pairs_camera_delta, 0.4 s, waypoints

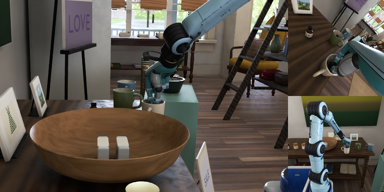R 33 22 1285, -3 97 23, -38 -23 90, 5, tips 18 39 148, 19 70 149, 8 54 74, -12 51 66, -26 50 60. Camera 404, 4 -97 -23

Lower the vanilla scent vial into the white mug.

position x=+0 y=+7 z=+2 rotation rx=+0.0 ry=+0.0 rz=+0.1 grip=-5 thumb thumb_x=+3 thumb_y=+14 thumb_z=-4 index index_x=+2 index_y=-13 index_z=-4 middle middle_x=+0 middle_y=-1 middle_z=+1 ring ring_x=+0 ring_y=+0 ring_z=+0 little little_x=+1 little_y=-1 little_z=+1
